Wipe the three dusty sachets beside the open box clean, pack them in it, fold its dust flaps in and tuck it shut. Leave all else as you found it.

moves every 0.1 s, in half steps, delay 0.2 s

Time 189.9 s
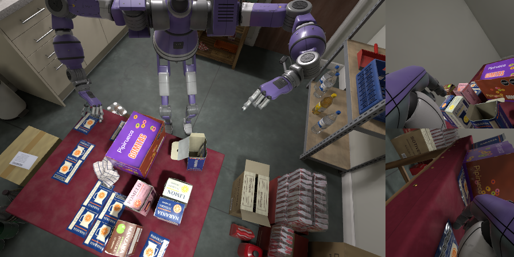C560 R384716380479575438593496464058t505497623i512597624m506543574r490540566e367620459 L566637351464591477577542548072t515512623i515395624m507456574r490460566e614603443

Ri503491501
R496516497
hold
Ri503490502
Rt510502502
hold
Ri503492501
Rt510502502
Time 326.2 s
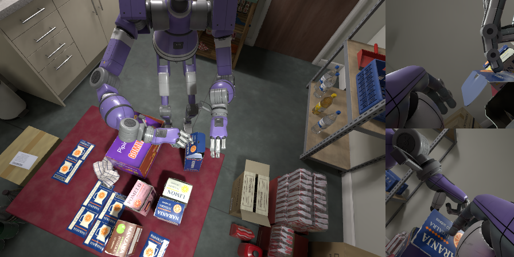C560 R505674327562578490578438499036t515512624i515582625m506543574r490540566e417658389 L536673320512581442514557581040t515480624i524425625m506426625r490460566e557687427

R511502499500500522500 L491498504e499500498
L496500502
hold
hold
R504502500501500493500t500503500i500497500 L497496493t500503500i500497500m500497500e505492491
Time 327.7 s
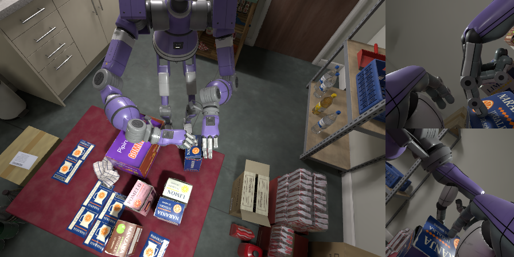C560 R510676327560579491580440499030t515516624i515578625m506543574r490540566e420658388 L528671320513581442511556582060t515491624i524416625m506415625r490460566e560683422

R496498500500502487500 L482500500e501494493
L487500500e501496493
L489502501
R503502501499498507500
R504500500500498513500
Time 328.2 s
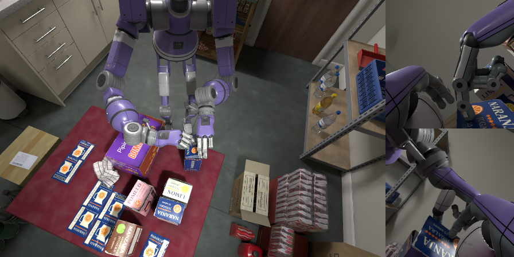C560 R509676327570571490571430499030t515516624i515578625m506543574r490540566e420663391 L524671319513581442511557582060t515491624i524416625m506415625r490460566e559682421

R506502499500500518500
R506502499501502520500 Lt501500500
R506502499500500522500t500501500 L502502499
R509502500501500524500 L504500500
R509504500500500527500 L513498500
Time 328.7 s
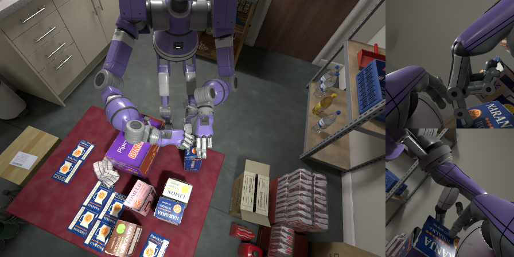C560 R509676327561578490579438499031t515515624i515578625m506543574r490540566e420659389 L523672320513581442511556582060t514491624i524416625m506415625r490460566e559682421

R509504500500500529500t500499500i500501500e505458478 L524496499t502500500
R507504501501500530500 L535494499t501500500
R504504500500500531500 L542494500
R504506500500500529500 L544494499t499500500
R506504499500500522500 L542494500
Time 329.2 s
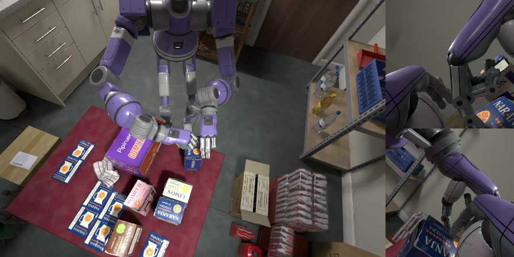C560 R511678327541591491591459499031t515515624i515579625m506543574r490540566e421649384 L528671319513581442511557582060t516491624i524416625m506415625r490460566e562682421

R504504500501500515500i501500500 L531496500
R500504500500500509500 L522496500
R500502500500500504500 L511498499
hold
hold
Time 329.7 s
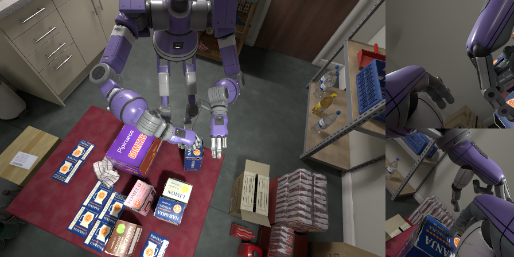C560 R511679327524597491597476498032t515515624i515580625m506543574r490540566e424643380 L537670319513581442511557582060t515491624i524416625m506415625r490460566e568680423

hold
L500500500
Ri500499500
R498490501 L504488500
R494468501 L509466500
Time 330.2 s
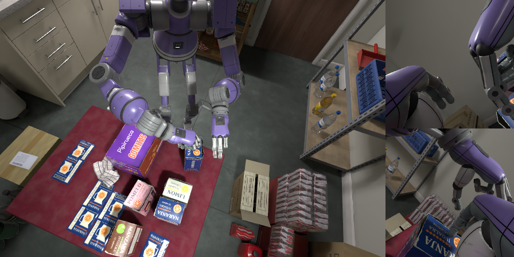C560 R511679327523597491597476499032t515515624i515580625m506543574r490540566e424643380 L537669319513581442511557582060t515491624i524416625m506415625r490460566e568680423

R486448507t501494500i500506500 L515450508t500505500i500494500m500495500
R476442518t501488500i500512500 L522444518t500511500i500489500m500489500
R468444531t500484500i500516500e453472509 L531444532t500516500i500484500m500485500
R464446544t500482500i500517500 L538446542t500517499i500485500m500483500
R461448552t500484498i500515498 L542448551i500490499
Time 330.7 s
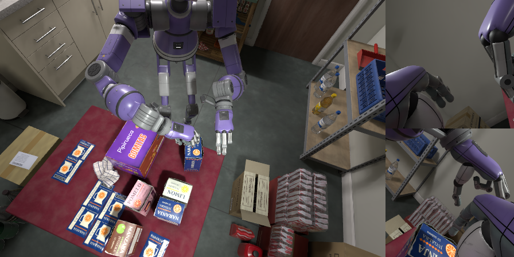C560 R508670328523597490597477499039t515510624i515585626m506543574r490540566e421640380 L540661321513581442511557582070t515495624i524411625m506411625r490460566e571677421

R458450556 L541450553i500495499
R459452553t500495499 L541452553
R459450553 L543450553e547476515
R469460542i500501500 L533462542e539478512
R484480523 L517480521
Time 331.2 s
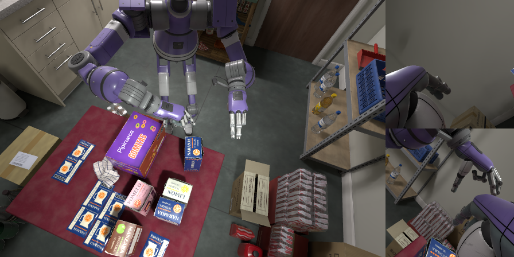C560 R498657341523597490597477498070t515489623i515605624m506543574r490540566e406634386 L551647334513580442511557581096t515512623i524395624m506394625r490460566e581673424

hold
hold
hold
hold
hold
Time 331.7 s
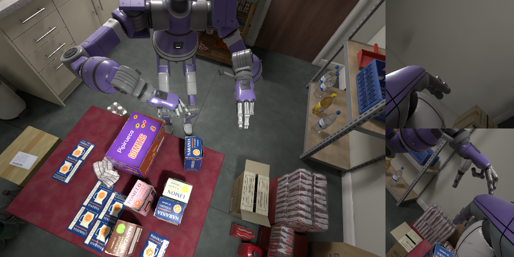C560 R494651347523597491597477498072t515488623i515606624m506543574r490540566e401632388 L555642339513581442511557582096t515512623i524394624m506394625r490460566e586670426

L500500500
hold
hold
hold
hold
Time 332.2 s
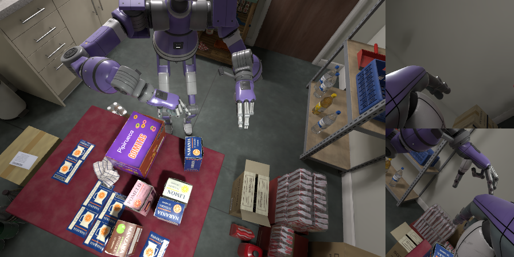C560 R494651347523597491597477499072t515488623i515606624m506543574r490540566e401632388 L555642339513581442511556582096t515512623i524394624m506394625r490460566e586670426

hold
hold
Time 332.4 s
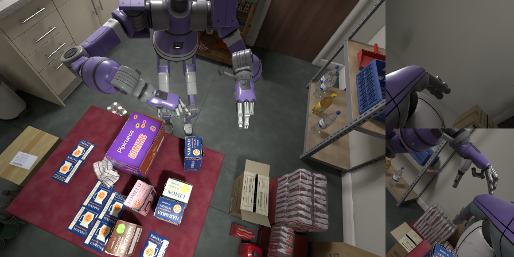C560 R494651347523597491597477499072t515488623i515606624m506543574r490540566e401632388 L555642339513581442511556582096t515512623i524394624m506394625r490460566e586670426

hold
hold
hold
hold
hold
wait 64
done
